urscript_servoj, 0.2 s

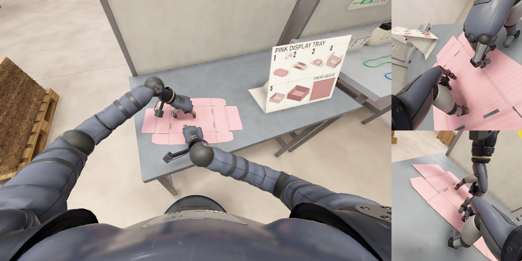R joints 24 17 -66 123 -12 -88 55, 418 24 9, 22 5 -98, 95 22 22, 27, tips 16 17 107, 16 76 107, 6 44 74, -10 40 66, -22 39 59. L joints 53 27 -59 87 75 -67 -46, 550 42 21, 14 2 -99, -2 100 2, 54, tips 15 0 125, 16 -94 126, 6 -44 74, -10 -40 66, -21 -39 59. Torso joints 655. Base. Camera 120 -1 553, 54 -1 -84, -2 -100 0
servoj([0.4112, 0.2929, -1.1436, 2.1448, -0.2144, -1.5385, 0.9602]) # right
rq_move(182) # right
set_thumb([0.016, 0.017, 0.107]) # right
set_index([0.016, 0.076, 0.107]) # right
set_middle([0.006, 0.044, 0.074]) # right
set_ring([-0.010, 0.040, 0.066]) # right
set_little([-0.022, 0.039, 0.059]) # right
servoj([0.9243, 0.4747, -1.0239, 1.5221, 1.3142, -1.1727, -0.8058]) # left
rq_move(113) # left
set_thumb([0.015, 0.000, 0.125]) # left
set_index([0.016, -0.094, 0.126]) # left
set_middle([0.006, -0.044, 0.074]) # left
set_ring([-0.010, -0.040, 0.066]) # left
set_little([-0.021, -0.039, 0.059]) # left
set_torso([0.655])
set_base([0.000, 0.000, 0.0000])

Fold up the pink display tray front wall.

servoj([0.4205, 0.2753, -1.1197, 2.0908, -0.1513, -1.5306, 0.9465]) # right
set_index([0.017, 0.075, 0.107]) # right
set_ring([-0.010, 0.040, 0.065]) # right
set_little([-0.021, 0.039, 0.060]) # right
servoj([0.8829, 0.4718, -1.0311, 1.4774, 1.3131, -1.1348, -0.8704]) # left
rq_move(114) # left
set_little([-0.021, -0.039, 0.060]) # left
set_base([0.000, 0.000, -0.0001])
